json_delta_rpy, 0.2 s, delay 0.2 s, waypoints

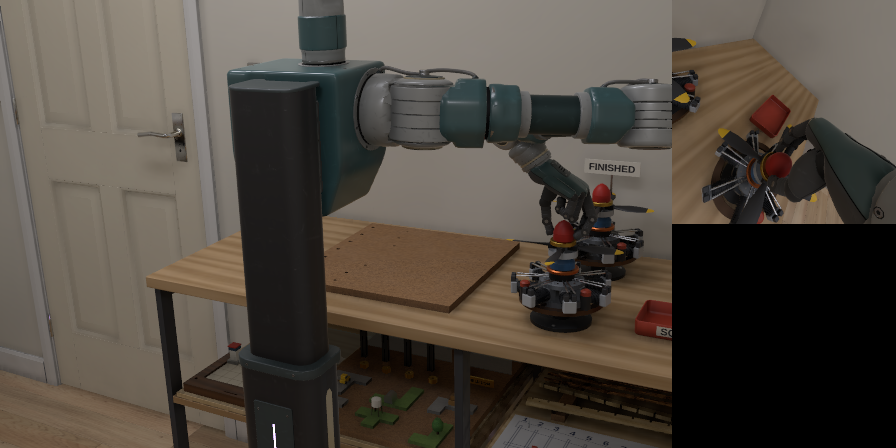R 410 -295 183, 0 2 -100, 10 -100 -2, 35, tips 17 18 125, 24 67 125, 7 69 125, -10 43 56, -22 42 51. Base. Camera -1102 -712 695, 82 49 -30, 50 -86 -5

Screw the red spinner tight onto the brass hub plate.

{"arm": {"position": {"x": 0.0, "y": 1.7, "z": -1.3}, "rotation": {"roll": 0.2, "pitch": -0.2, "yaw": 39.5}, "grip": 0.47, "thumb": {"thumb_x": -1.0, "thumb_y": -4.0, "thumb_z": 0.0}, "index": {"index_x": 0.0, "index_y": 8.9, "index_z": -0.1}, "middle": {"middle_x": 0.0, "middle_y": 6.0, "middle_z": 0.0}, "ring": {"ring_x": 0.0, "ring_y": -1.0, "ring_z": 3.2}, "little": {"little_x": -0.1, "little_y": -1.0, "little_z": 3.2}}, "base": {"forward": -0.1, "left": -0.5, "turn_left": 0.0}}
